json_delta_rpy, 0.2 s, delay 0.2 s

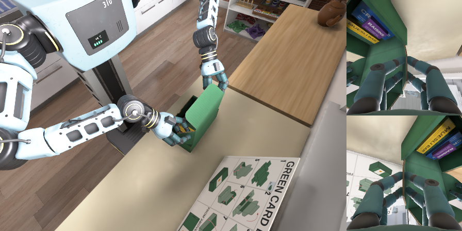R 511 -75 892, 57 37 -73, -52 85 2, 0, tips 18 -7 130, 19 6 130, -19 9 129, -19 -5 128. L 505 160 891, 59 -33 -73, 47 88 -2, 0, tips 19 9 130, 19 -4 130, -19 -8 129, -19 6 130. Base. Camera 660 -281 1443, -36 39 -85, 78 62 -5

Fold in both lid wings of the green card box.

{"right": {"position": {"x": -3.1, "y": 5.8, "z": -0.4}, "rotation": {"roll": 0.1, "pitch": -1.6, "yaw": -7.0}}, "left": {"position": {"x": -2.7, "y": -5.4, "z": -1.4}, "rotation": {"roll": -0.1, "pitch": -1.3, "yaw": 6.9}, "middle": {"middle_x": 0.0, "middle_y": -1.2, "middle_z": 0.6}}}
